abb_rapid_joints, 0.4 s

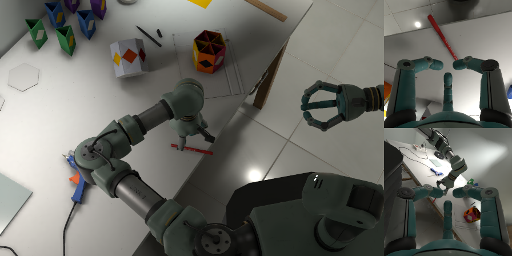R joints 32 34 -2 137 -103 86 -127, 363 -80 331, 14 97 -19, 99 -14 -1, 22, tips 0 -19 132, 16 9 133, -16 9 133. L joints 73 41 -81 110 113 -113 80, 463 187 65, 2 0 -100, -91 42 -1, 22, tips 0 19 133, 16 -9 132, -16 -9 132. Torso joints 307. Camera -145 352 1375, 43 -13 -89, -20 -98 5
T_ROB_R: MoveAbsJ [32.3,34.1,-2.4,137.2,-103.1,86.5,-126.7], vmax, fine, tool0;
T_ROB_R: g_MoveTo 21.5;
T_ROB_R: Set_thumb [0.0,-19.0,132.4];
T_ROB_R: Set_index [16.2,9.2,132.6];
T_ROB_R: Set_middle [-16.2,9.2,132.6];
T_ROB_L: MoveAbsJ [72.7,40.8,-80.6,110.1,112.9,-112.7,80.0], vmax, fine, tool0;
T_ROB_L: g_MoveTo 21.6;
T_ROB_L: Set_thumb [0.0,19.0,132.8];
T_ROB_L: Set_index [16.1,-9.4,132.2];
T_ROB_L: Set_middle [-16.2,-9.3,132.2];
Set_torso [307.1];

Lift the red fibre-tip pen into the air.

T_ROB_R: g_MoveTo 21.7;
T_ROB_R: Set_thumb [0.0,-18.9,132.5];
T_ROB_R: Set_index [16.0,9.0,132.7];
T_ROB_R: Set_middle [-16.0,9.0,132.7];
T_ROB_L: MoveAbsJ [71.5,41.8,-80.9,110.9,112.3,-111.6,81.0], vmax, fine, tool0;
T_ROB_L: g_MoveTo 22.0;
T_ROB_L: Set_thumb [0.0,18.9,132.8];
T_ROB_L: Set_index [16.6,-9.5,132.3];
T_ROB_L: Set_middle [-16.6,-9.5,132.4];
